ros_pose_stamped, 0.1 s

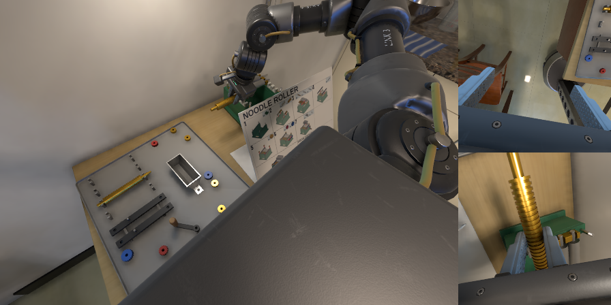R 523 -449 180, 36 -5 -93, 92 -10 37, 24. L 420 399 396, 0 0 -100, -17 -98 0, 110. Base. Head -42 56. Camera 104 -48 671, 42 -37 -83, -67 -74 0
right_pose: {position: {x: 0.5232, y: -0.4489, z: 0.1801}, orientation: {x: 0.730, y: 0.657, z: 0.122, w: 0.142}}
right_gripper: {position: 0.0244}
left_pose: {position: {x: 0.4203, y: 0.3994, z: 0.3960}, orientation: {x: 0.996, y: -0.087, z: 0.000, w: 0.001}}
left_gripper: {position: 0.1100}
base: {forward: 0.0000, left: 0.0000, turn_left: 0.000}
head: {pan: -0.733, tilt: 0.977}

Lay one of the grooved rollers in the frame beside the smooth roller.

right_pose: {position: {x: 0.5283, y: -0.5159, z: 0.1776}, orientation: {x: 0.732, y: 0.646, z: 0.140, w: 0.162}}
right_gripper: {position: 0.0003}
left_pose: {position: {x: 0.4199, y: 0.4002, z: 0.3958}, orientation: {x: 0.996, y: -0.087, z: 0.000, w: 0.001}}
